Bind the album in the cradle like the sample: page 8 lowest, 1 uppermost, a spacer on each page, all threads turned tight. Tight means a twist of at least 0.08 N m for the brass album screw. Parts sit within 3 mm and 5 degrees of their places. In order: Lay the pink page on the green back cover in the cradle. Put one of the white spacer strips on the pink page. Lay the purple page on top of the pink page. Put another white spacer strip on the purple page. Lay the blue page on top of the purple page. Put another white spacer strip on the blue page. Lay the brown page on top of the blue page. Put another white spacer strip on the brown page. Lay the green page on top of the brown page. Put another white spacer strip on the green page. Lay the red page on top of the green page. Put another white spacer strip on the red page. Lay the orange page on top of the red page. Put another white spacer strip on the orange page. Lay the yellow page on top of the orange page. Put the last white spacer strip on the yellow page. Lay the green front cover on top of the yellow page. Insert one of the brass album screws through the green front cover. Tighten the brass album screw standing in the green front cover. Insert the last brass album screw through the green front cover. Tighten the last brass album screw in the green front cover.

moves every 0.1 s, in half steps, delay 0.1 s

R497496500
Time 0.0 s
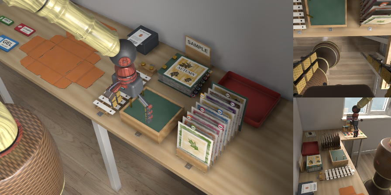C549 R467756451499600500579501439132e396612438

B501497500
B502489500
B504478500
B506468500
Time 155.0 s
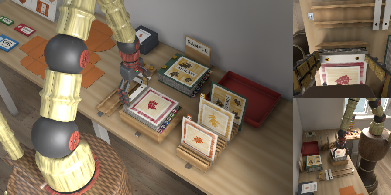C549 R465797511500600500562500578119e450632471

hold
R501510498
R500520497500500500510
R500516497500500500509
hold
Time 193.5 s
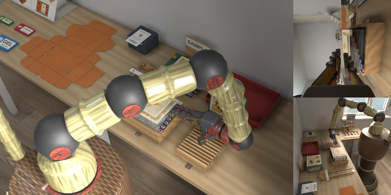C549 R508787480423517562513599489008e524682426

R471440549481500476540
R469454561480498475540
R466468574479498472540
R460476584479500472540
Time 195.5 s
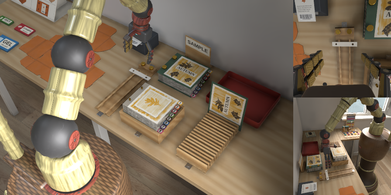C549 R468788561487599510578516439110e452645481

R490562515492502488500
R495570503493500489500
R500572497495500490500
R501574493495500493500
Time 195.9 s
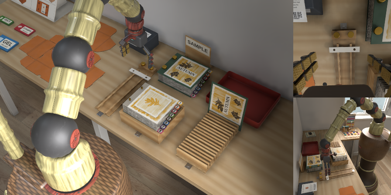C549 R466802565496600503578505438132e448657490

R501568493497500495500
R502542494498500496500
hold
hold
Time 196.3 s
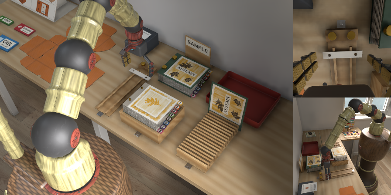C549 R466815564500600499578500438132e447668495

hold
R500496497
hold
R501498498
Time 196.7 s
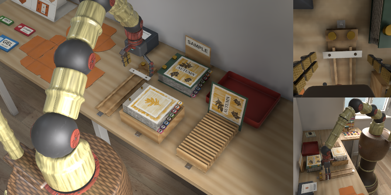C549 R466814564500600500578500438132e447667495

hold
R503496497
hold
hold
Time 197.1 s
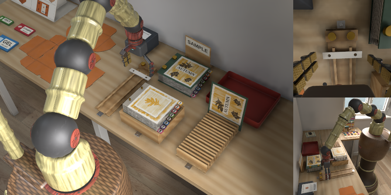C549 R467814564500600500578500438132e448668495

hold
R500508497
R500522497
R500530494
R501526496501500498500
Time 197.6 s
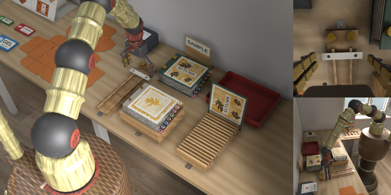C549 R467817564500600500578500438132e448670496

R500514497
hold
hold
R501494496500500500480
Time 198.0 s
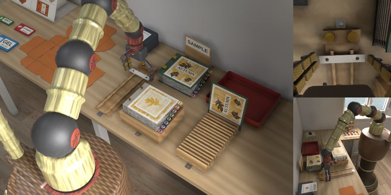C549 R467821564501600500578500438132e448673497

hold
R501496498
hold
hold
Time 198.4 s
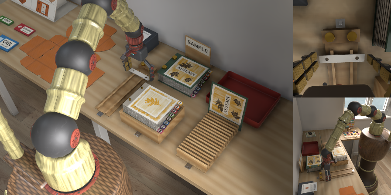C549 R467821564501600500578499438127e448673497

hold
hold
hold
R500496497502500501490
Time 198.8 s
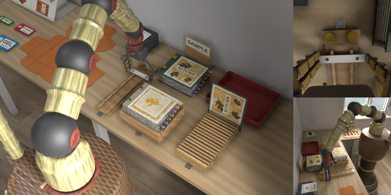C549 R467821564501600500578499438119e448673497

hold
hold
hold
hold
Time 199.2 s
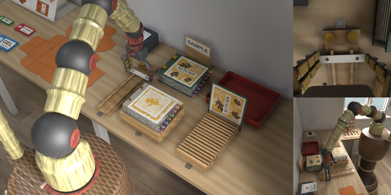C549 R467821564500600500578500438119e448673497

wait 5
R501476496500498500500
R500458494500494500500
R499446489500482500500
R498448480498472499500
